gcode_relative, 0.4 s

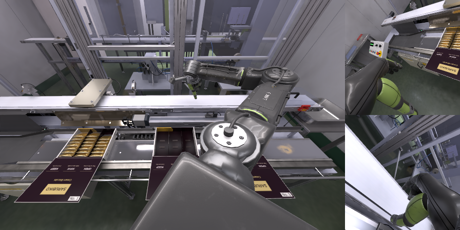R 288 -637 218, -28 -20 -94, 57 -82 0, 45, tips 15 6 124, 15 87 125, 6 44 74, -10 41 66, -21 39 60. L 449 253 360, 0 0 -100, -100 0 0, 96, tips 15 12 123, 21 -106 124, 4 -106 125, -13 -107 122, -28 -104 102. Base. Head -56 45. Camera 66 -68 622, 40 -59 -71, -83 -56 0

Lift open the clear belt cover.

T1 G91 G1 X-1.4 Y-0.1 Z0.1 A0.0 B0.0 C0.0 S45.3
T2 G91 G1 X-1.2 Y-0.3 Z0.6 A0.1 B-0.1 C0.0 S96.0
M100 (base) -101.4 -69.0 0.1
